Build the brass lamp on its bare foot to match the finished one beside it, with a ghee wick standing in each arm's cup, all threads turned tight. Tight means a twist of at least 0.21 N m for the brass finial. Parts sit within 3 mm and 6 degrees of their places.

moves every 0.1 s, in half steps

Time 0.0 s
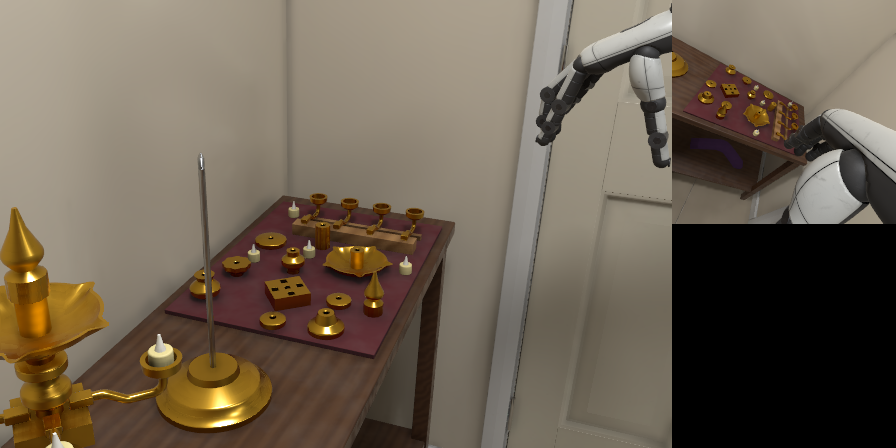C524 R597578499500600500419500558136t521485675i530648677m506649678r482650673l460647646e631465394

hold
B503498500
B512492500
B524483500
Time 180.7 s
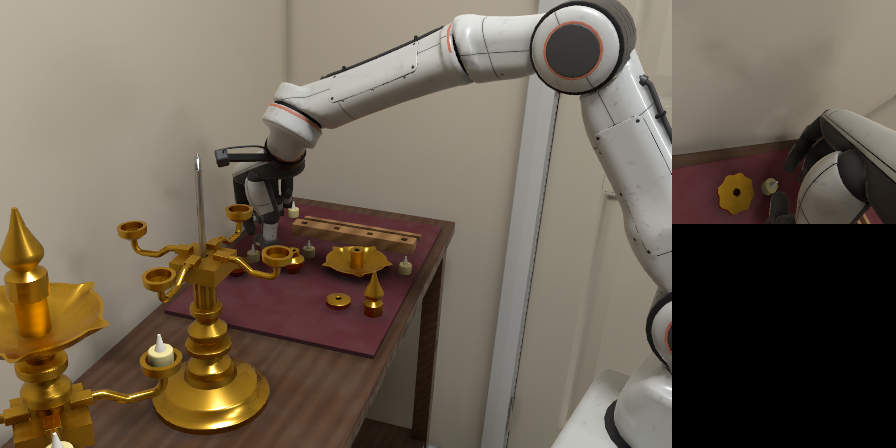C524 R470636537500600500457500590016t525540655i524593657m509562606r486557594l469555585e573536462

R501498497
hold
R502498499
hold
R501502502
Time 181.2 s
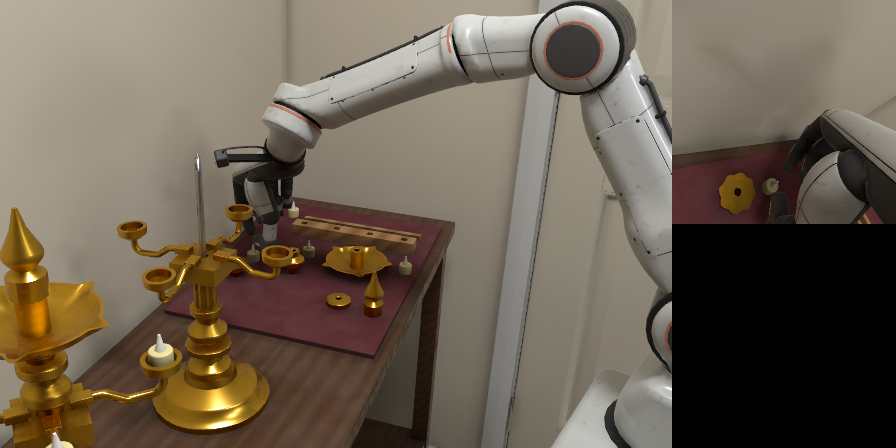C524 R470636537500600500457500590016t525540655i524593657m509562606r486557594l469555585e573536462

R498516508
R496534514
R497542511
R498538505
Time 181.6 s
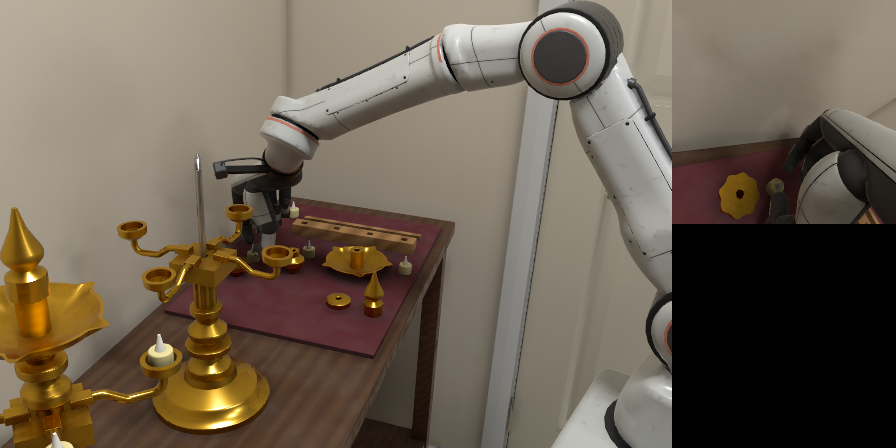C524 R469643539500600500457500590016t525540655i524593657m509562606r486557594l469555585e570538464

R502520499
hold
R502498499
hold
Rt500505500i501497500
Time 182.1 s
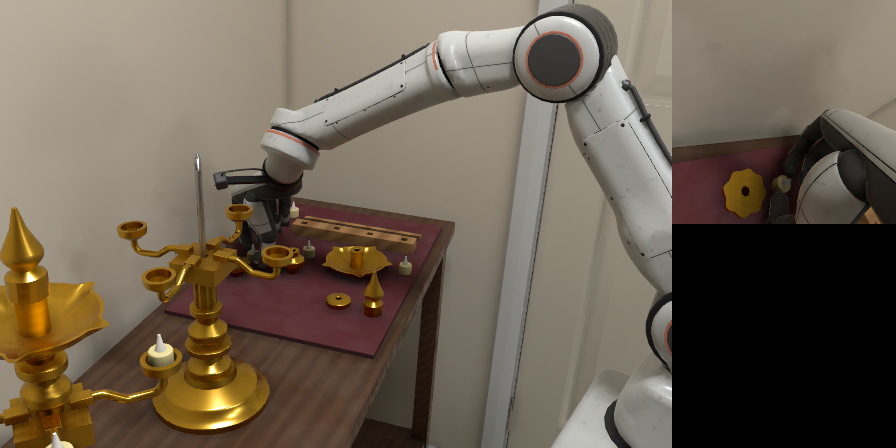C524 R469646539500600500457500590016t525540655i524593657m509562606r486557594l469555585e569539464

Rt500507500i501495500
Ri501495500
Rt500503500i500495500
Ri500495500
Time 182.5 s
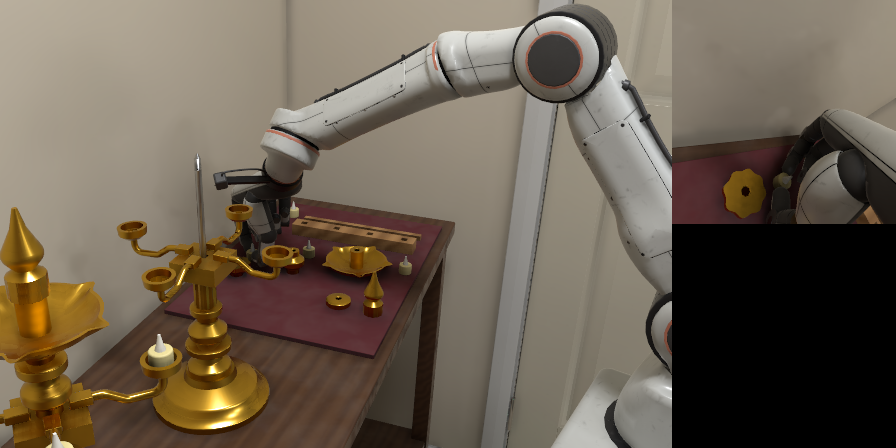C524 R469646539500600500457500590007t525546655i525588657m509562606r486557594l469555585e569539464

Ri500495500
Rt500498500i500499500
Rt500500499i500499499m500500498r500500498l501501499
Rm500500496r500500496l501501497
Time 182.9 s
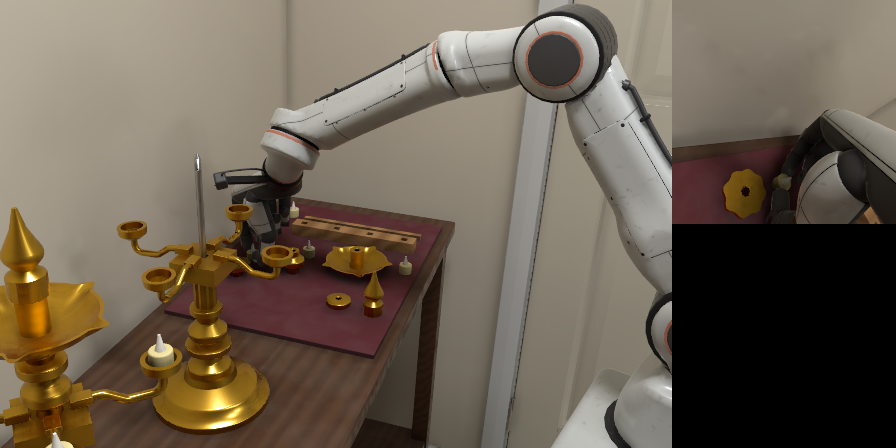C524 R469646539500600500457500590007t525545655i525586657m509562605r486557594l470555584e569539464

Rt500502500i501497499m500500496r500500496
Rt500502500m500500496r500500496l500501497
Rm500500497r500501497l500500498
Ri500498499l500500498
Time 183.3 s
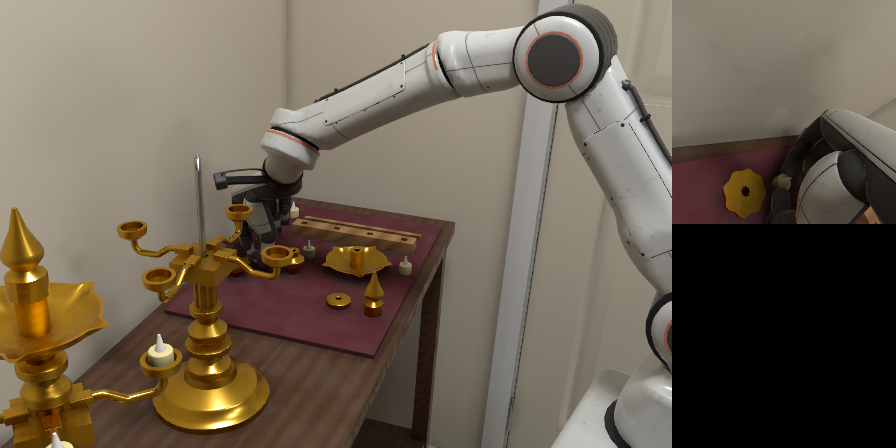C524 R469646539500600500457500590006t525546655i526585657m509562600r486557589l470557580e569539464

Rm500500498
hold
hold
R503496501
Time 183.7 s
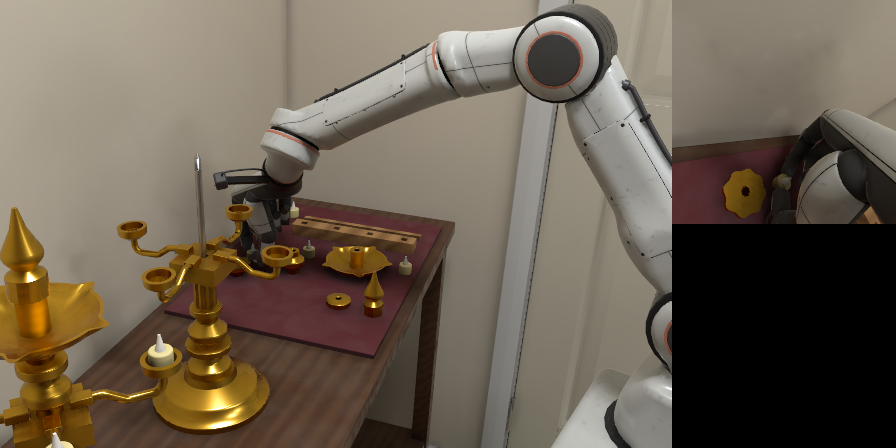C524 R469646539500600500457500590006t525546655i525584657m509562598r486558588l470556579e569539464

hold
hold
hold
R500476496500498500500
R499452485500496500500
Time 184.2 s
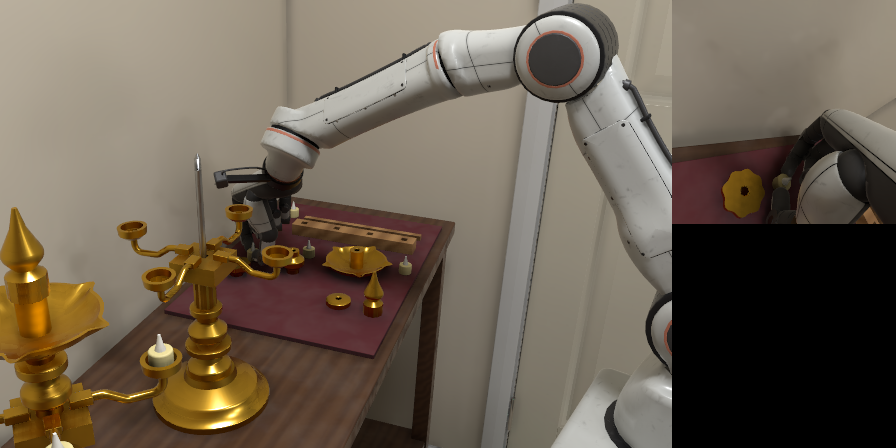C524 R469644539500600500457500590006t525546655i525584657m509562598r486558588l470556579e569538464

R496434463500490500500
R495430441500484500500
R492426427500480500500
R492424422500478500500
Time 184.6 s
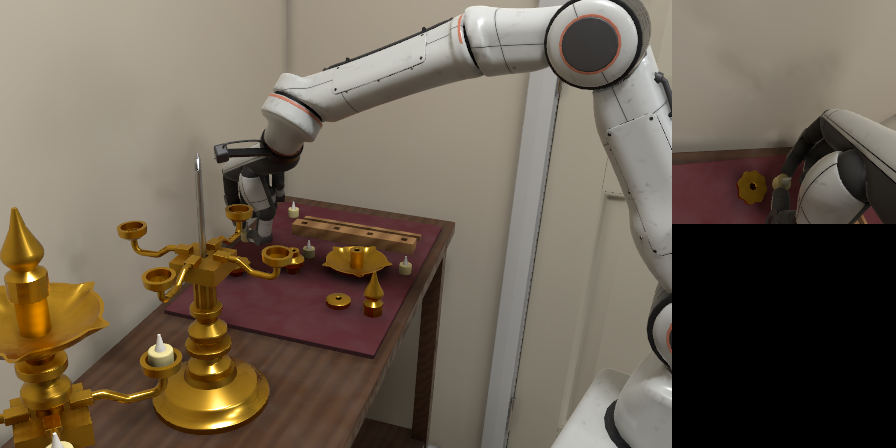C524 R467629527499600501447499585006t525546655i525584657m509562598r486558588l470556579e576532457

R492428422497478499500
R491426421497478499500
R491426421497478499500
R491426421497478499500
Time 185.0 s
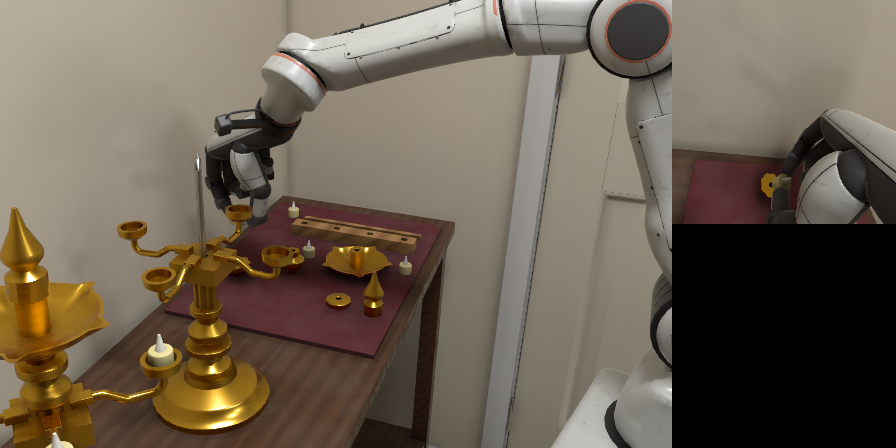C524 R465614510500600501434499575006t525546655i525584657m509562598r486558588l470556579e584528450

R493426420498478501500
R492428422498478501500
R492426422497478499500
R491424421497478499500
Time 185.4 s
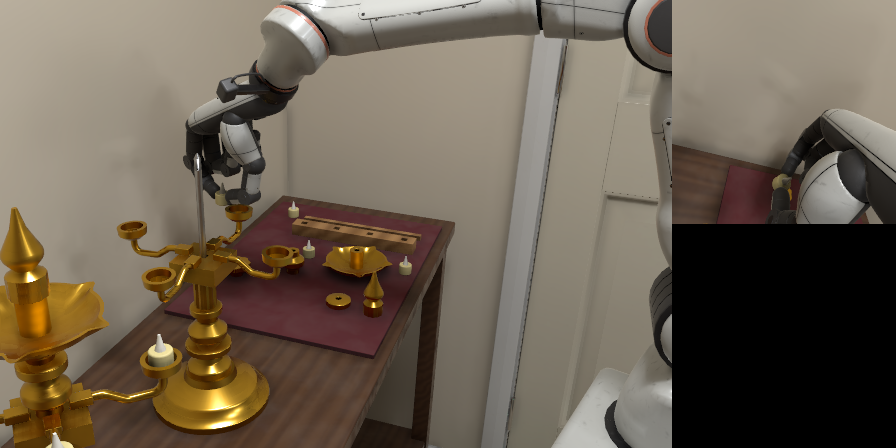C524 R463598493500600501423499564006t525546655i525584657m509562598r486558588l470556579e590525445

R492426422497478499500
R493426420497478499500
R494426421497478499500
R493426420498476501500
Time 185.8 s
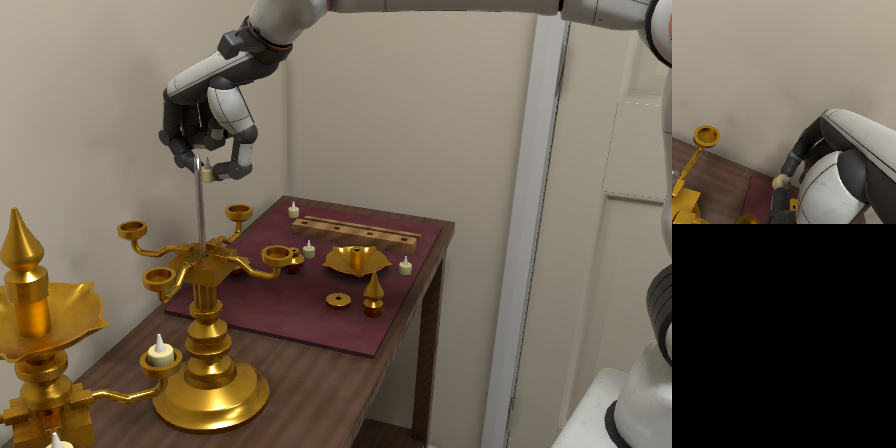C524 R462583476500600501414500550006t525546655i525584657m509562598r486558588l470556579e593524442

R491426421498478501500
R492426422497478499500
R493428424497478499500
R492428422498478501500
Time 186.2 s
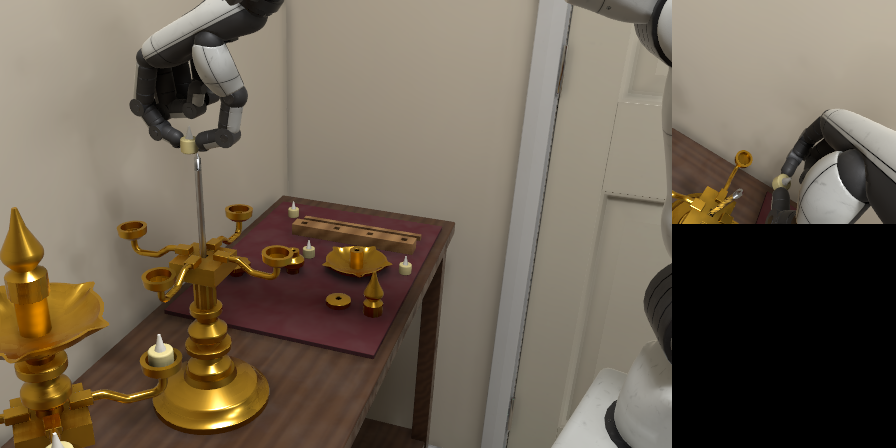C524 R459567459500600501406500535006t525546655i525584657m509562598r486558588l470556579e592525440

R491428421498478501500
R493432420497476499500
R493448420497472499500
R493472420498468501500
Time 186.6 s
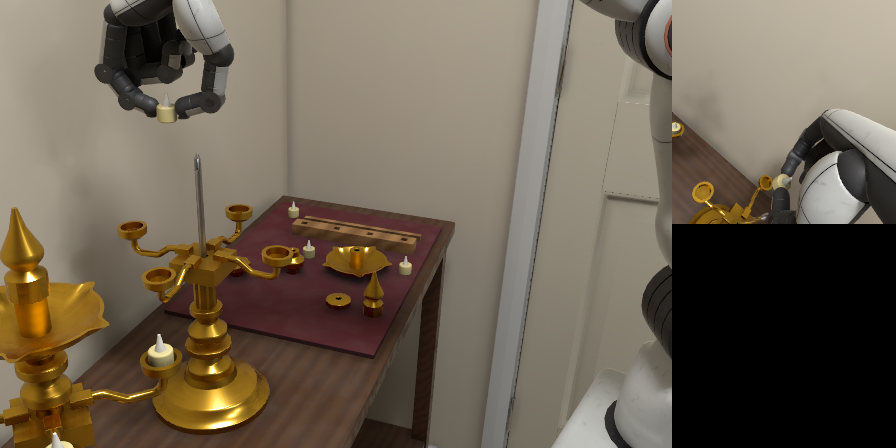C524 R457553441500600501401500517006t525546655i525584657m509562598r486558588l470556579e587526439

R493514433498466501500
R494554451498464501500
R497586474497468499500
R500600491497474499500
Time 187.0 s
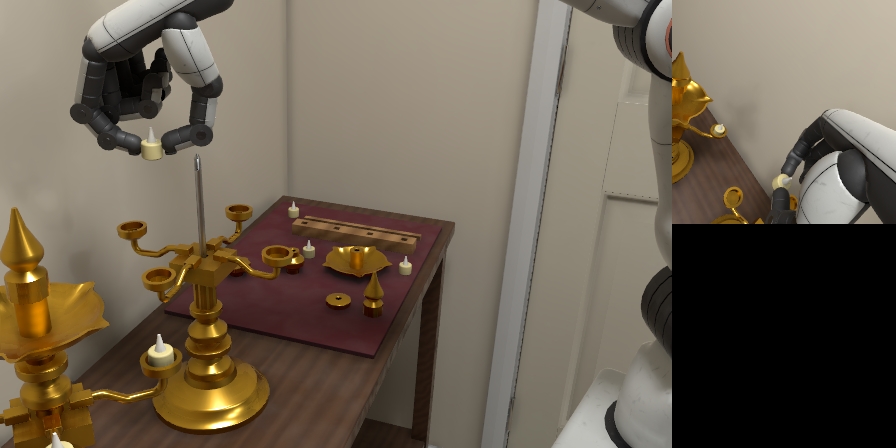C524 R456562429500600501400500491006t525546655i525584657m509562598r486558588l470556579e587526438

R502606499496478502500
R502602504496480502500
R503580505498484501500
R502560504500490500500
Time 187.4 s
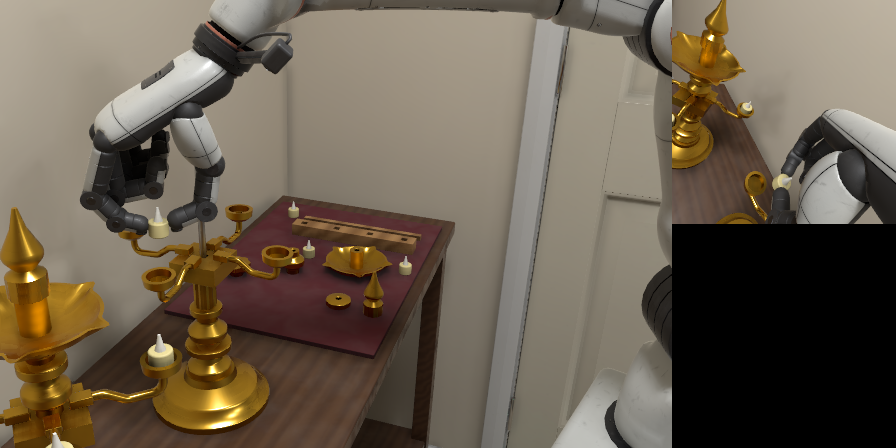C524 R456584429500600500403500476006t525546655i525584657m509562598r486558588l470556579e589525439

R502528504498496501500
R504508503
R504498503501500502500
hold
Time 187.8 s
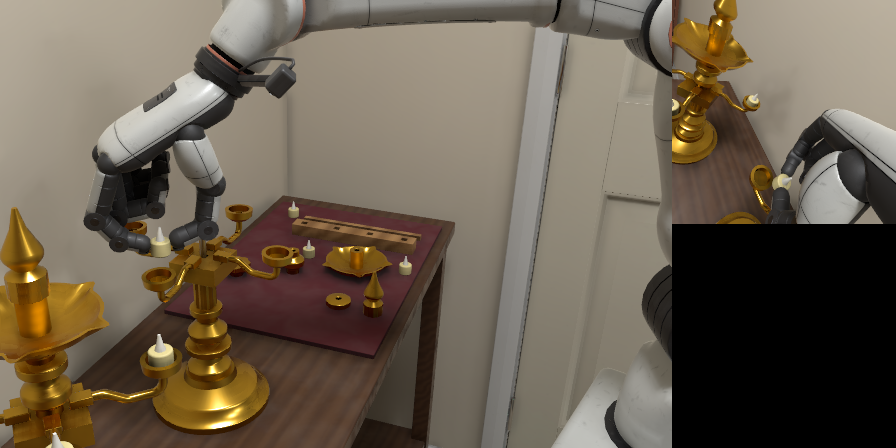C524 R456587429500600500404500474006t525546655i525584657m509562598r486558588l470556579e589525439

hold
hold
R500504484499500498500
R497510470
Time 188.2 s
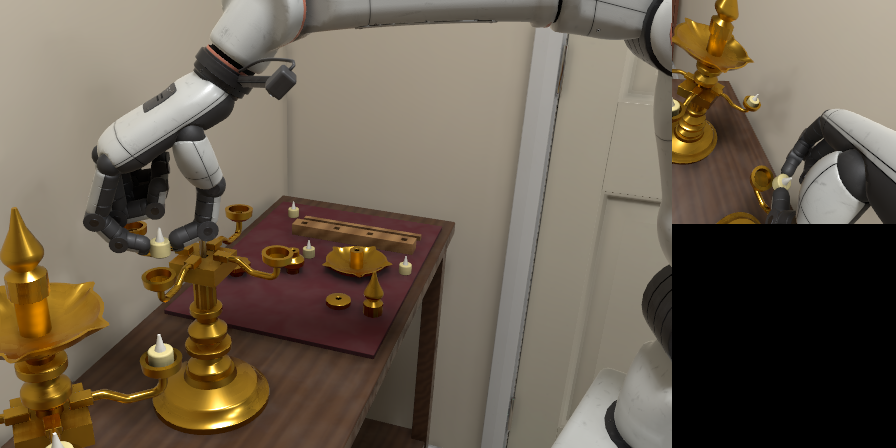C524 R456588428500600500404500474006t525546655i525584657m509562598r486558588l470556579e589525439

R499516473
R502516487
R503516496
R502514499
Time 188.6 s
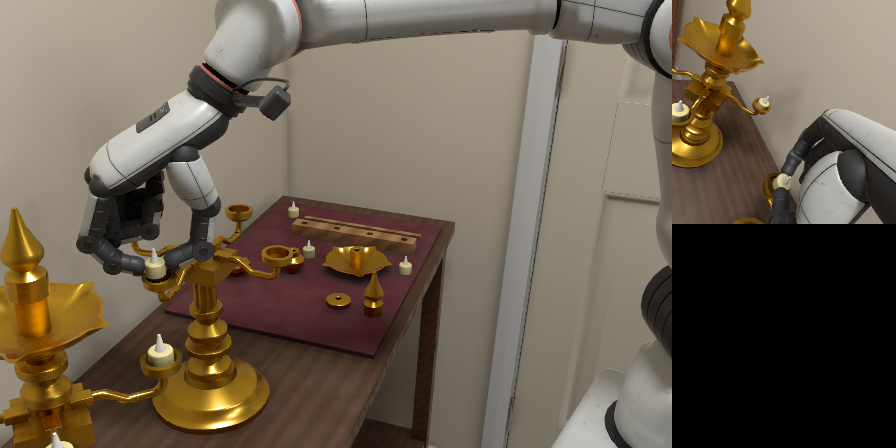C524 R455592424501600500404501474006t525546655i526584656m509562598r486558588l470556579e588526438

R501508502
hold
hold
R503500501
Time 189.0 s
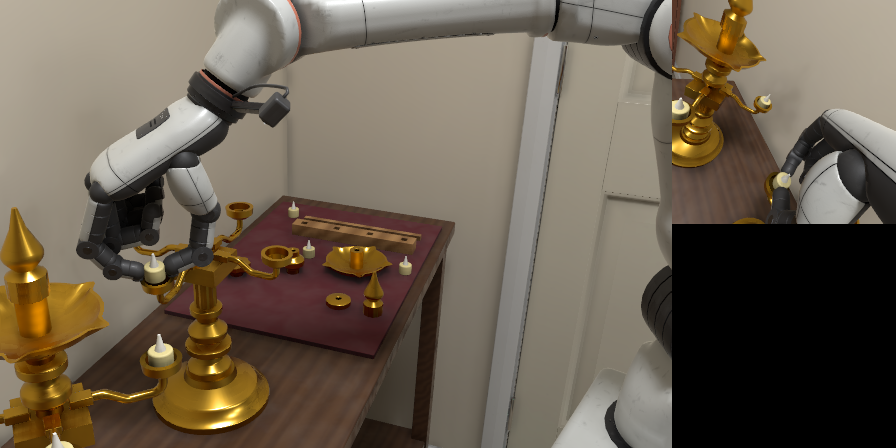C524 R455593424501600500404501474006t525546654i526584656m509562598r486558588l470556579e588526438

hold
hold
hold
hold
hold
